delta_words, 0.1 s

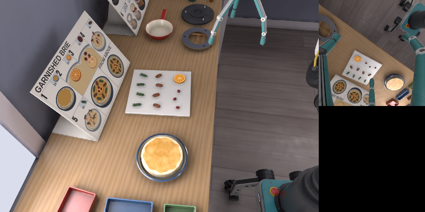R 234 566 707, 0 100 0, -8 0 -100, 175, tips 0 -96 200, 83 48 200, -83 48 200. Camera 841, -4 81 58, 100 5 0

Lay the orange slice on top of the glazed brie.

R right 1 down 2 away 7 tipnear 1 cw 1 tipleft 1
